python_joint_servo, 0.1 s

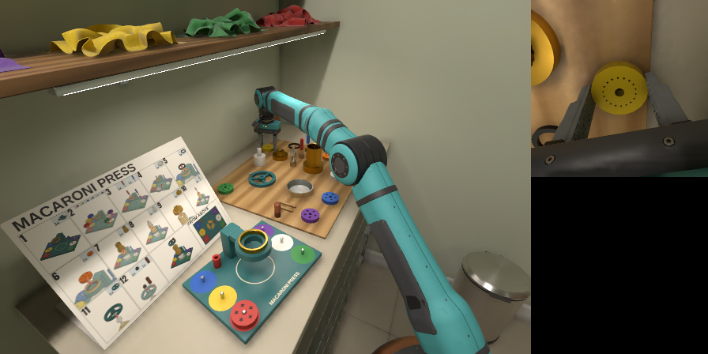R joints 37 44 46 0 89 47, 862 -600 25, 0 0 -100, 99 11 0, 54. Camera 337 404 559, 41 -75 -52, -89 -46 -4
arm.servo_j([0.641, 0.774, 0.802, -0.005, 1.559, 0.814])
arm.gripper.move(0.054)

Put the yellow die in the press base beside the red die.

arm.servo_j([0.642, 0.779, 0.771, -0.005, 1.587, 0.814])
arm.gripper.move(0.045)
